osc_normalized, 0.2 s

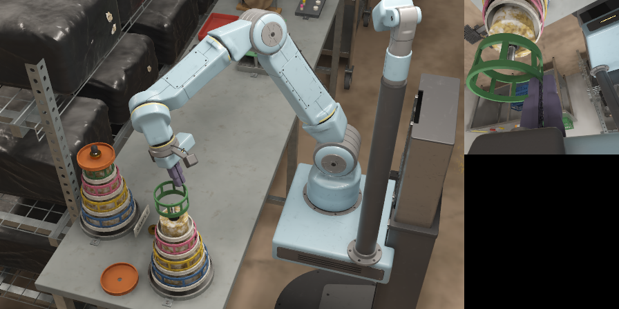R 389 306 313, -30 7 -95, -26 -97 0, 2. Base. Camera -85 1289 1382, 24 -70 -68, -95 -30 -3

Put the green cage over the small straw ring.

[-0.006, 0.016, -0.132, 0.000, 0.000, 0.000, 1.00, 0.000, 0.000, 0.000]
